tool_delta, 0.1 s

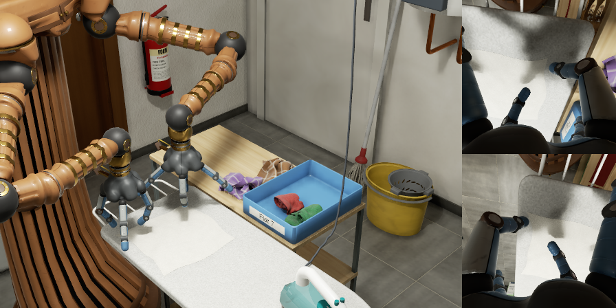R -344 1190 1584, 0 100 0, 99 0 11, 60, tips 0 -40 179, 146 0 157, 0 40 179, -145 0 158. L -174 1186 1715, 0 100 0, -4 0 100, 61, tips 0 40 179, 145 0 158, 0 -40 179, -146 0 158. Base. Camera 2124, -1 52 86, 100 2 0

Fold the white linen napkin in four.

R494503496500500507499t500500500i500500500m500500500r500500500 L491492496500500483499t500500500i500500499m501500500r500500500 B500500500
